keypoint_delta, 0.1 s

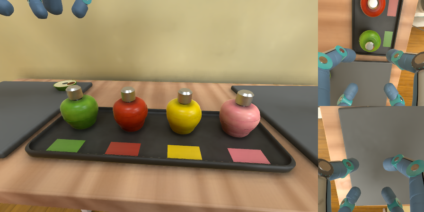R 284 27 157, 0 100 -1, 75 0 66, 45, tips 0 -29 123, 29 0 123, 0 29 123, -29 0 123. L -129 -21 191, 2 100 -1, 71 -2 -70, 55, tips 0 34 123, 34 0 123, 0 -34 123, -34 0 123. Base. Head -2 30. Camera 154, 0 50 87, 100 0 0

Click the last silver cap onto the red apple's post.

done
